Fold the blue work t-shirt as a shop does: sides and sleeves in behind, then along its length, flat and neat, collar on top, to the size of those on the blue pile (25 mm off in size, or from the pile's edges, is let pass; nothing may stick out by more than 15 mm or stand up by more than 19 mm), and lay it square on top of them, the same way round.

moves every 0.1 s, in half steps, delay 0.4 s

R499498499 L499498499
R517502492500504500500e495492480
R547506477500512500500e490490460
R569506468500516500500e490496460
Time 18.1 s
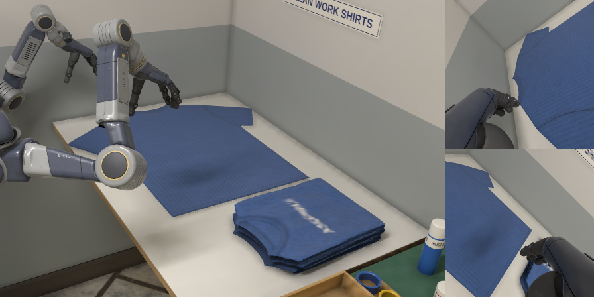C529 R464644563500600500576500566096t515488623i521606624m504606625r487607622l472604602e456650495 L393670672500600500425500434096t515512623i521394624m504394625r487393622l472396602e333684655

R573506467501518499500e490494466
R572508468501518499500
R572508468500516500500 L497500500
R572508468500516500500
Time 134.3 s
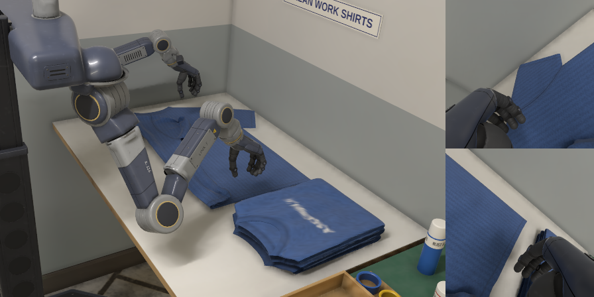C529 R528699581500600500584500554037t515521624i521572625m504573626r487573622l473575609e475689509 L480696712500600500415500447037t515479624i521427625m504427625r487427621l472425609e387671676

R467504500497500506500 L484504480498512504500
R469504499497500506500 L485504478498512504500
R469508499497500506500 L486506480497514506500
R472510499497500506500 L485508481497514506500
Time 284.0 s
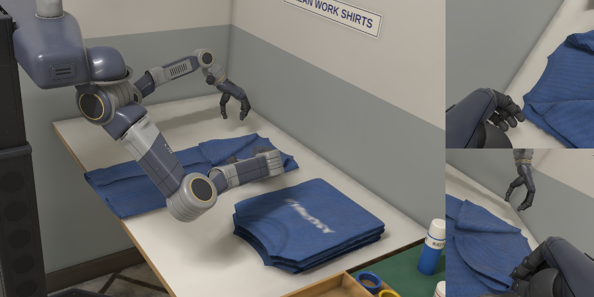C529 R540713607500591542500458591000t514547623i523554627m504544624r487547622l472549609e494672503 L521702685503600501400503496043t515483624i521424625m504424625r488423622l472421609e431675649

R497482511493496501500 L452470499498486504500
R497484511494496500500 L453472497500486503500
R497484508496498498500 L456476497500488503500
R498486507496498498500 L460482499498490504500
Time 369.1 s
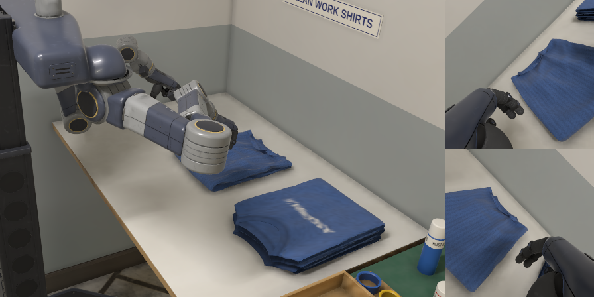C529 R508684584505600505569493572066t515506624i524586626m506588625r490540566l479539560e501628484 L467684649506600502406507466063t515491624i523414626m506411625r490460567l478461559e392695646

R484528515509498492500t500503500i500495500m500496500r500499500l500500501 L508528485503502489500
R484530515509498492500t500511499i500494500m500493500r500500499l500500499 L508530485503502489500t501488498i500507499m500507498r500499498l501499498
R485530514509496492500t500501500i500499500m500498500r500501500l501500500 L507530487503502489500t500497500i500502500m500502500r500499499l501500500
R487530512509496492500t500509498i500495499m500496499r500501499l500500499 L507532487503504489500t500501500i500499500m500499500
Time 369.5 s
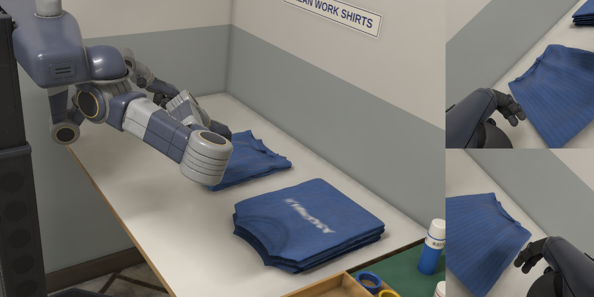C529 R505690588509599511567486573047t515517624i524579625m506579625r490540566l479539559e501636486 L469690645514599504406515469045t515483624i523423626m506423625r490460567l478461559e385699634

R488530511509498492500t500495500i500502500m500502500r500500501l500500501e483540499 L506532489503504489500m500497501r500500501
R488532511509498492500 L505532490505502487500
R490532510507498493500t500494501m500502501 L505532490503502489500
R490532510507496493500 L505532490505502490500
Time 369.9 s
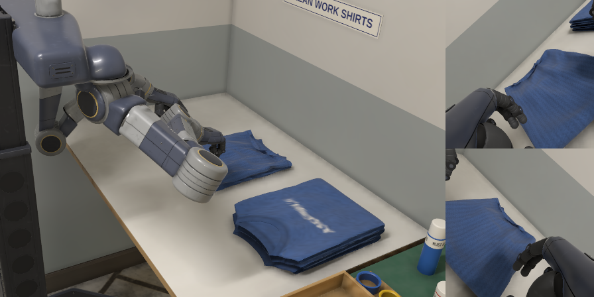C529 R503696591515597518564477573036t515523624i524574625m506574625r490540566l479539559e498647486 L472696642522597506407523471033t515476624i523428625m506427625r490460565l479461559e379700617

R494532508507498493500 L503532494505502490500
R495532510507498493500 L503534494502502490500
R495532510506498495500 L504532496500502492500
R497530508506498495500 L504530499502500493500
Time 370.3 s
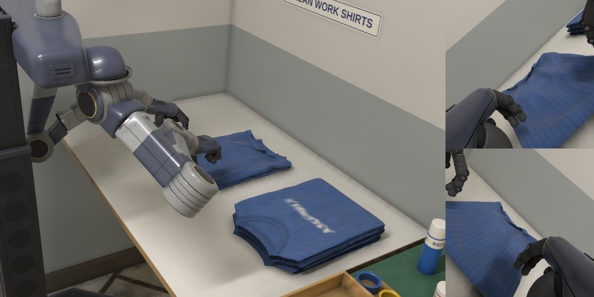C529 R501703594520595524561469573041t515519624i524575625m506575625r490540566l478539560e494656486 L474703640530595508409531474041t515481624i523425625m506425625r490460566l479461559e374698600

R501528507506500495500 L504528499502500493500
R501526507504500496500 L504526499502502493500
R500524506 L504524502
R501522507 L504522502e503498497
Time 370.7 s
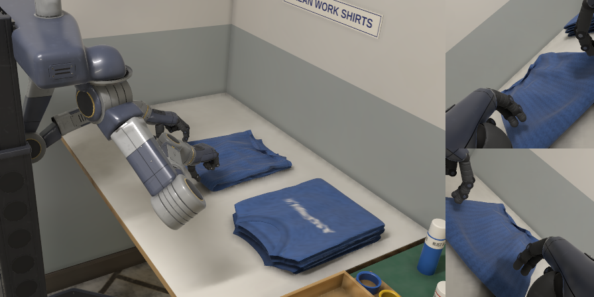C529 R500711596524593529559463572042t515518624i524575625m506575625r490540566l478539560e488663485 L475711639536593509410537475041t515481624i523425625m506425625r490460566l479461559e370695592

R504518507 L506518503
R504514504 L506514503
R501508501 L504508502
hold
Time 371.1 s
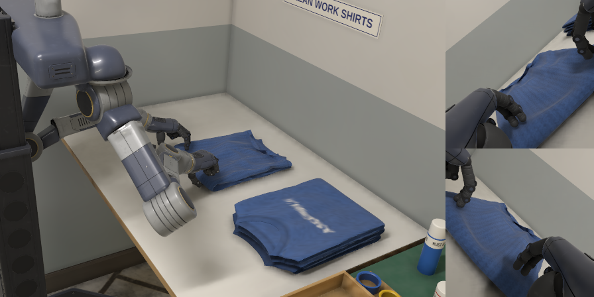C529 R501716597526591531558460571042t515518624i524575625m506575625r490540566l478539560e484668485 L477716639539591510412540477041t515481624i523425625m506425625r490460566l479461559e368694590

L497500500
hold
Rt500504501i500496500m500496500 Lt500496501i500504500m500504500
R499500501t500505500m500495500 Li500505500m500505500
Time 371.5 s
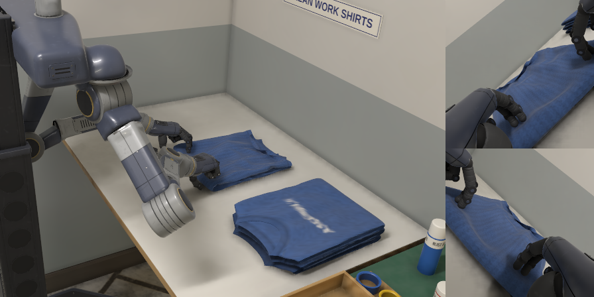C529 R502719598526591531558460571041t515519624i524575625m506575625r490540566l478539560e483670486 L478719640539591510412541477041t515481624i523425625m506425625r490460566l479461559e369694591

Ri500496500m500495500 L499498501t500496500i500505500m500505500
Rt500505500i500496500m500495500 L500498500t500495500i500505500m500505500
R499498501i500496500m500495500 Lt500495500i500505500m500505500
R499500501i500496500m500495500 L500500500i500505500m500505500
R500500503t500504500i500496500m500495500 L501502501t500495500i500505500m500505500
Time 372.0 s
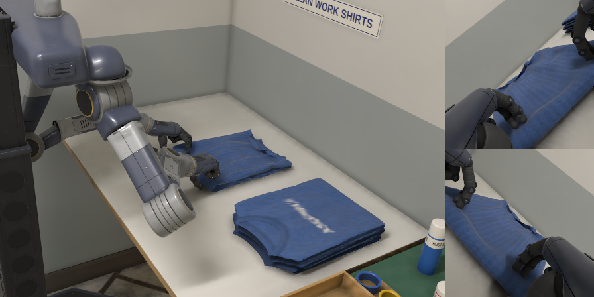C529 R502719598525592531558460571034t515523624i524572625m506571625r490540566l478539560e483670486 L478719640539591510412540477034t515478625i523429625m506428625r490460566l479461559e369694591

R500500503t500504500i500496500m500495500 L501502501t500495500i500505500m500505500
R501502504t500505500i500496500m500494500 L501502501t500495500i500505500m500505500
Rt500504500i500495500m500494500 L501502501t500495500i500506500m500506500
R500502503t499505500i500495500m500494500 L501500501t500494500i500506500m500506500
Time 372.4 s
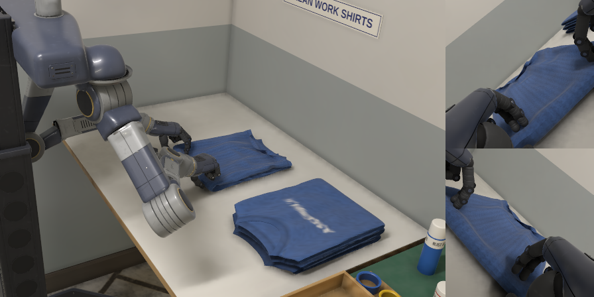C529 R502719599526592531558460571025t515527624i524568625m506566626r490540566l478539560e483670486 L479719640539591510412540477023t515473625i523435625m506434625r490460566l479461559e370694591

R501502501t499505500i500495500m500494499 L501500501t500494500i500506500m500506500
R501502501t499505500i500495500m500493499 L501502501t499493499i500507499m500507499
R501502501t499506500i500495500m500493499 L501504501t499492499i500507499m500507499
R500502503t499506500i500494500 Lt499496499i500508499m500508499
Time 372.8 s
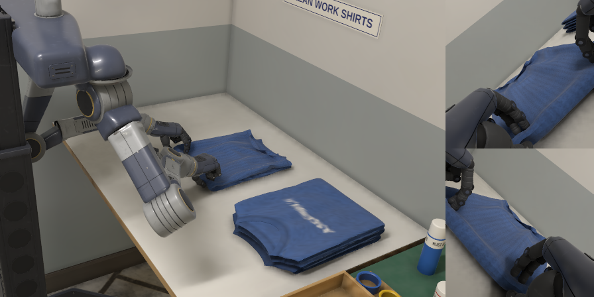C529 R502720599526591531558460571015t516531625i524562625m506560626r490540566l478539560e483671487 L480720640539591510412541477013t515468625i524440626m506439626r490460566l479461559e370695592

R500504503t499507499i500494500m500493499 L500502500i499508499m500508499
Rt499503499i500493500m500498499 Lt500486496i498508497m499508496r500500499
Ri499492498 Lt502470489i496513494m499514492r500500497l500500498
R500502500500500500500t499505498m499496498 Lt504457479i494519490m498519487l500500497
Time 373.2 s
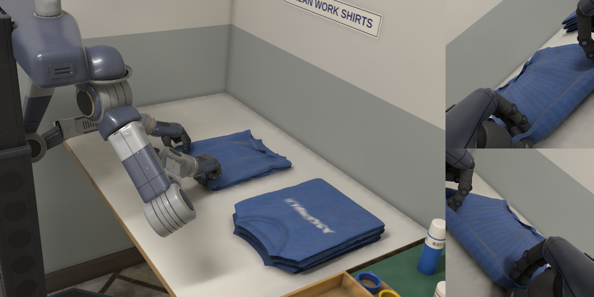C529 R503720600526591531557459571006t516535625i524558626m507555627r490540566l478539560e483671488 L480720640539591510412541477007t515466626i525445626m506443627r490460566l479461559e370695592

Rt500521493i497491496m499488495r500500498l501500499 Lt505456477i494521490m498521487r500500497
Rt503535485i495485493m498482491r500500497l501500497 L500502500r500500497l501499497
R503492500t505544477i494480490m497478487e514490503 L501492501r500500497
R506480503499500501500r500500497l501500497e524482505 L503482503499500501500r500500497l501499498
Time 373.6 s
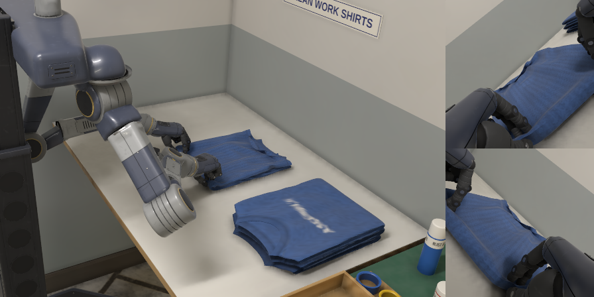C529 R503720600526591532558459571005t516534626i525553626m507555627r490540566l478539560e483671488 L480720640539591510412541477003t516465626i525447626m508446627r490460565l479461558e371695593

R508470506497500503500r500500497l501500497 L505470506498500504500i495523489r500500497l500500498
R510464507497500503500r500500497 L508462506498500504500l500500498
R511460509498500504500r500500497l500500498 L510460507497500503500r500499497l500500498
R512458510497500506500r500500497l500500498 L510458507496500504500l500499498
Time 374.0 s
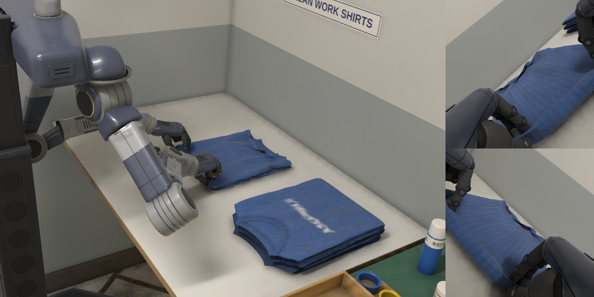C529 R504719600525591532558459571001t516536625i523553626m507552626r490540564l479539557e484670488 L481719640539592510412540477002t516464625i523446627m506446626r490460561l479460555e371695593

R514456512496500504500l500500498 L512458510497500506500
R517458512496500504500r500501498l500501498 L514458512497500506500r499499499
R517460512498500504500 L512460510t505457477l500499499
R514464512498500504500r499501499l500501499e532460517 L513464507497500503500r500499499
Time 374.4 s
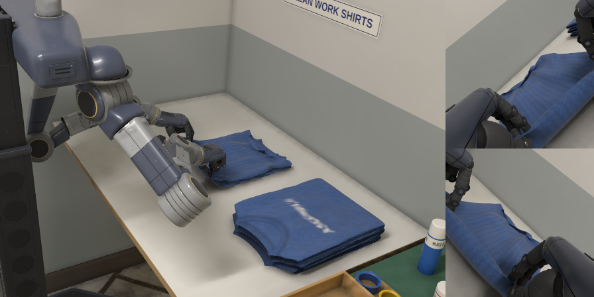C529 R506711602522593530559463572001t516537625i524553626m507552626r491540560l479539554e491665490 L483711642536593508410537476002t516464625i524446627m506446626r490459558l479460552e374698600

R512470510r499501499l500501499 L513470507497500503500r500499499
R511476509499500501500t504543477i494479490 L510476507497500503500m499521487r500498499
R507486504r500501499l500501499 L504486504
Rr500501499
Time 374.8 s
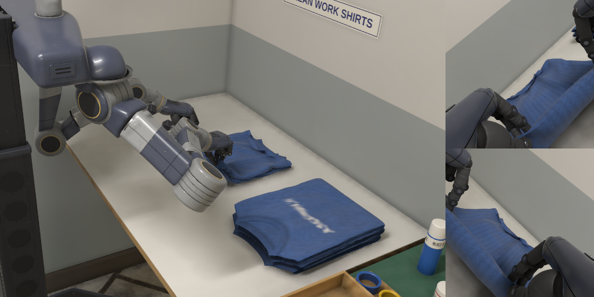C529 R510703605519594527560467573001t516537625i524553626m507552626r491540558l479540552e498657493 L486702644533594507409533475002t516464625i524446627m506446626r490458557l478459551e379700616

L499498499
R496498498r500502499
hold
hold
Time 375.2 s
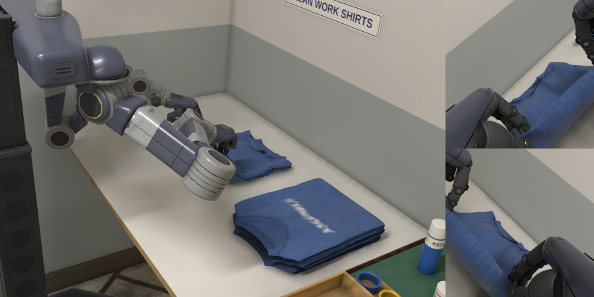C529 R512699606518595526561468573001t516537625i525552626m507552626r490541557l478541551e503651496 L488698645531595505409531474002t516464625i524446627m506446626r490457556l478458551e383700628

R504488504499500501500 L503488503
R510474507 L507474507e520490550
R512466510 L511466509499500501500e528486565
R514462512 L512464510
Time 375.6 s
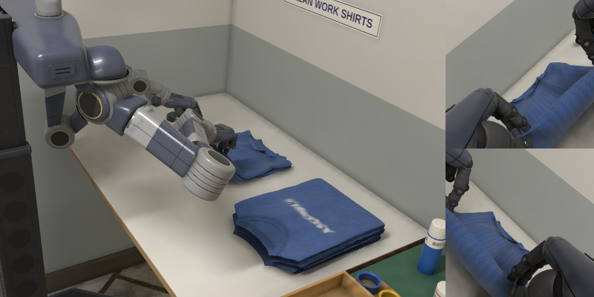C529 R512698606518595526561468573001t516537625i525552626m507552626r490543556l478541551e503652496 L488698645531595505409531474002t516464625i524446627m506446626r490457556l478458551e383700628

R517458512499500501500 L515458510499500501500
R518456510 L517454512
R522452512499500501500e518448513 L518452513500500503500
R522450515e518442516 L519450515
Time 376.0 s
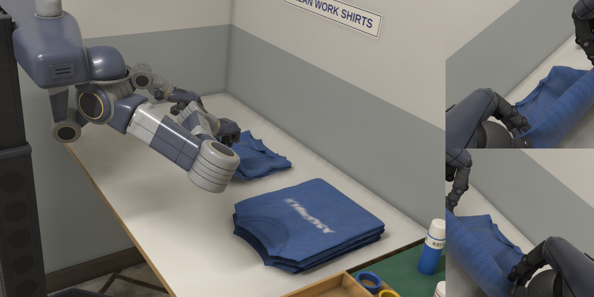C529 R515693608517595526561469573001t516536625i525552626m507552626r490543556l478541551e505647497 L490693647531595504408531474002t516464625i524446627m506446626r490457556l478458551e386698636

R522448515500500503500 L521448513499500501500
R524448516 L522448515
R524446516 L522448515
R524448516500500497500 L522448515501500499500
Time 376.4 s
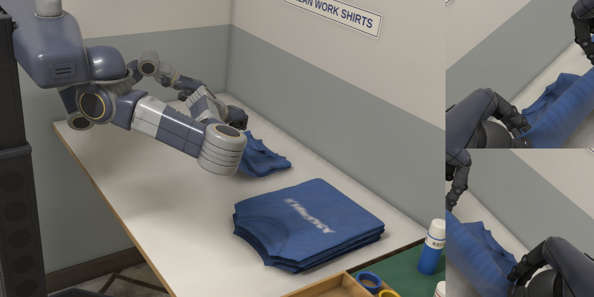C529 R519683611516596525561471574001t516536625i525552626m507552626r490543556l478541551e509638500 L495683649529596504408529474002t516464625i524446627m506446626r490457556l478458551e395693649

R524448516 L522448515
R524450516501500499500e504462513 L522450515500500497500i494523489
R522454515503500497500 L522454515502500496500e529464525
R522456515 L521456513
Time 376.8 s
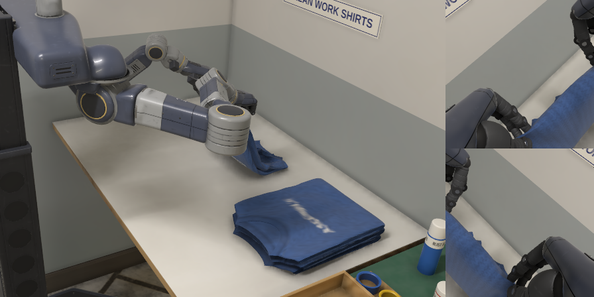C529 R525672614515596525561471574001t516536625i525552626m507552626r490543556l478541551e511628503 L500672653528596503408528474002t516464625i524446626m506447626r490457556l478458551e405685658

R521458513 L518458513
R518462510501500499500 L517464512501500499500
R515468510 L515468510
R513474507 L511474509500500497500
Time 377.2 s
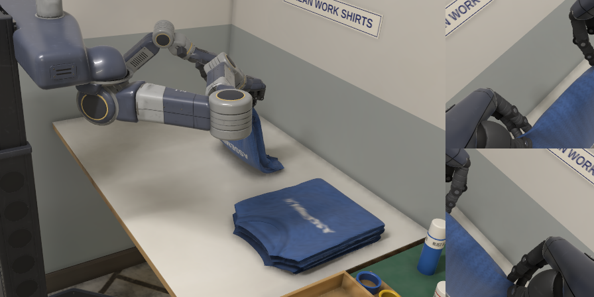C529 R530662618516595526561470573001t516536625i525552626m507552626r490543556l478541551e512620506 L506662656530595504408530474002t516464625i525446626m506446626r490457556l478458551e413677665

R507484504500500497500 L505484506
hold
hold
hold
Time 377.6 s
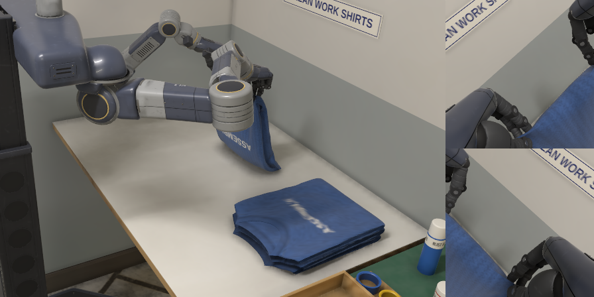C529 R535655621517595526561469573001t516536625i525552626m507552626r490543556l478541551e512616508 L510654659530595505408531475002t516464625i525446626m506446626r490457556l478458551e418670668

hold
hold
L499500501
hold
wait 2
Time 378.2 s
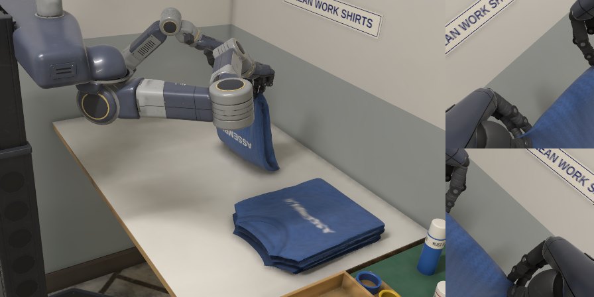C529 R536653621518595526561468573001t516537625i525552626m507552626r490543556l478541551e513615509 L510653659531595505409531474002t516464625i525446626m506446626r490457556l478458551e419669668

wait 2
R497488500 L497488497501500499500
R496478498501500499500 L497478497
R496470498e497482500 L497470500501500499500
R497466497500500497500 L497466500503500497500
R499462499502500496500 L497462497
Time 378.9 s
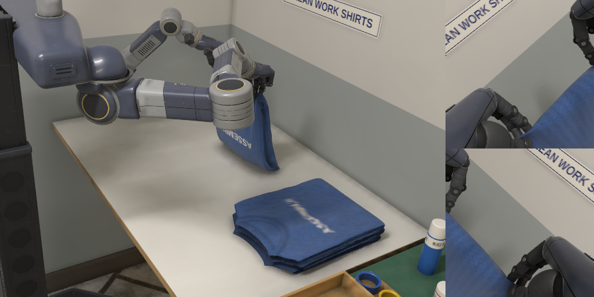C529 R536654621518595526561468573001t516537625i525552626m507552626r490543556l478541551e513615509 L510654660531595505409531474002t516464625i525446626m506446626r490457556l478458551e419669668

R497462497e501504501 L497460497502500496500
R497460497503500497500e503512500 L497460497502500496500
R497458497503500494500e503510503 L497458497502500496500
R497456497e503508503 L496458496502500496500
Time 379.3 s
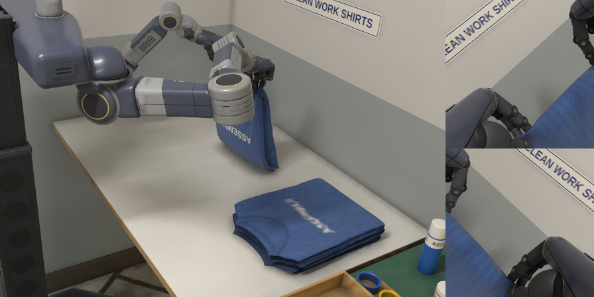C529 R535648621519594527560467573001t516537625i525552626m507552626r490543556l478541551e512612509 L510648660532594506409533475002t516464625i525446626m506446626r490457556l478458551e421666669

R494456497502500496500e504510507 L496456496504500496500
R495458494503500497500 L496456496504500496500
R497458491503500497500 L496458493502500496500
R499458487503500494500e500504497 L496460487502500496500
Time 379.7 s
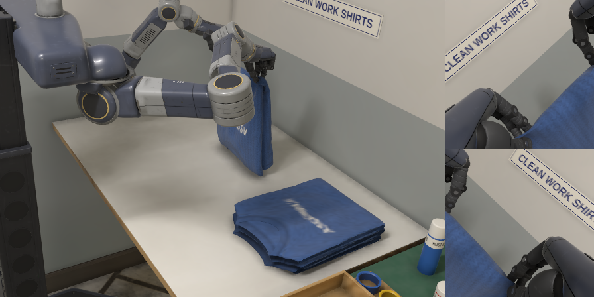C529 R536639621521593529559464572001t516537625i525552626m507552626r490543556l478541551e512613509 L511640659535593507410535475002t516464625i525446626m506446626r490457556l478458551e424661671

R498460483e503518497 L498460483503500494500
R498464480502500496500 L498464480
R498466480502500496500 L496466479503500497500
R496468479502500496500 L496468479503500497500
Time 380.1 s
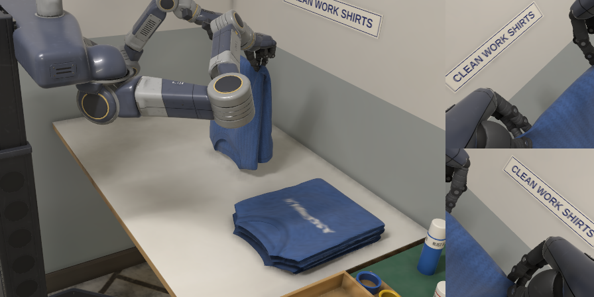C529 R535630620523592531558462571001t516537625i525552626m507552626r490543556l478541551e512613509 L510630658538592509411539476002t516464625i525446626m506446626r490457556l478458551e427655672

R496472479503500497500e497506491 L498470480502500496500
R496474481503500497500e501516499 L498474483
R498480486e504520504 L496480484501500499500
R497488491e503512503 L496488490501500499500
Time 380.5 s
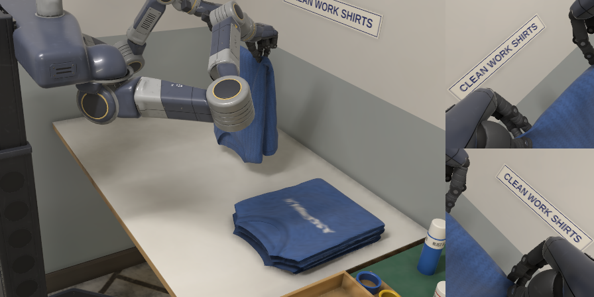C529 R536622616527591532557459571001t516537625i525552626m507552626r490543556l478541551e512614507 L511623654540591511412541477002t516464625i525446626m506446626r490457556l478458551e431650671

Re501504501
L497498500
hold
hold
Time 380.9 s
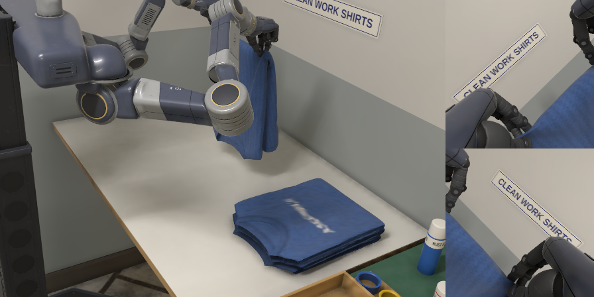C529 R536617612528590533556456570001t516537625i525552626m507552626r490543556l478541551e511616505 L511617650542590512413543477002t516464625i525446626m506446626r490457556l478458551e434646670

hold
Re505514511
Re508524517
hold
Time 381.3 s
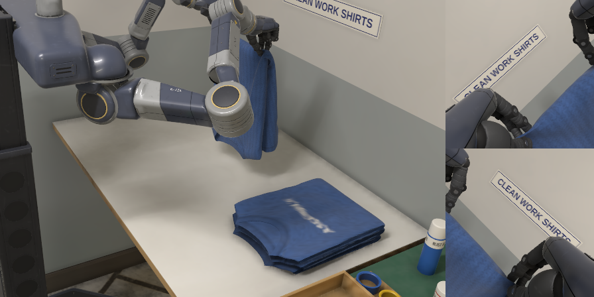C529 R536617612528590533556457570001t516537625i525552626m507552626r490543556l478541551e512617505 L511617650542590512413544477002t516464625i525446626m506446626r490457556l478458551e434645670

hold
hold
hold
B502501496
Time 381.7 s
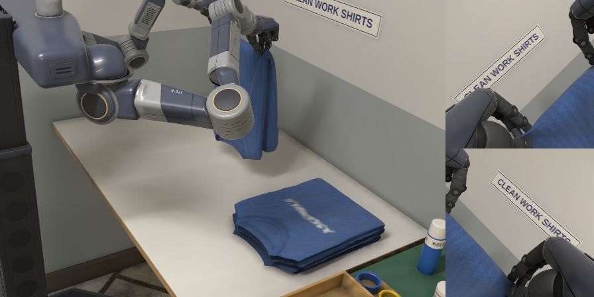C529 R536617612528590533556456570001t516537625i525552626m507552626r490543556l478541551e512619507 L511617650542590512413544477002t516464625i525446626m506446626r490457556l478458551e434645670

B507503482
B514506464
B520509449
B524510441
B526510438
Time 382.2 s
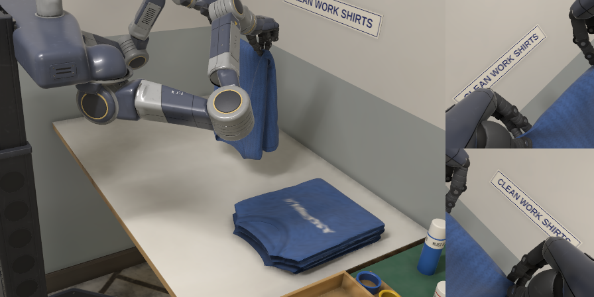C529 R536617611528590533557456570001t516537625i525552626m507552626r490543556l478541551e512620507 L511617650542590512413544478002t516464625i525446626m506446626r490457556l478458551e434645670

B524510442
Rm497479487 B519508453
B512505469
B505502486
